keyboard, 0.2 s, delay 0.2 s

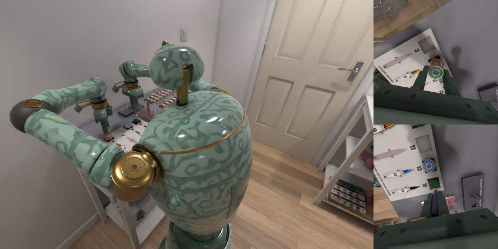R -261 519 852, 0 100 -1, -82 0 58, 11. L -364 543 695, 0 100 0, -27 0 96, 36. Base. Camera 625, 2 59 81, 100 -3 0

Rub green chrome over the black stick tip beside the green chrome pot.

R> a1 s1 x11 L> x14
